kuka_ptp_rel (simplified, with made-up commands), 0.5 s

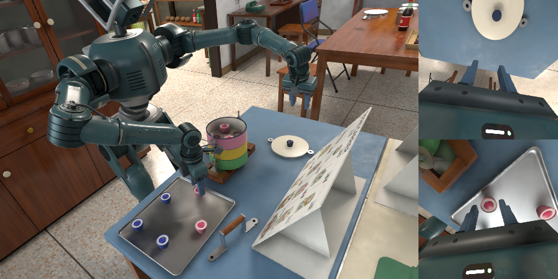R joints 96 35 -120 104 -91 63 3, 433 -149 42, 0 1 -100, 91 -42 -1, 47. L joints 96 35 -102 66 -95 92 -59, 582 312 163, 0 26 -97, -100 -1 0, 44. Torso joints 349. Base. Camera 899 -582 667, -55 61 -57, 79 61 -11

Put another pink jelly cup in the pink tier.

R: PTP_REL {A1 -0.89, A2 -0.16, A3 -0.42, A4 -0.19, A5 -1.28, A6 -0.96, A7 0.53}
R: GRIP(30.9)
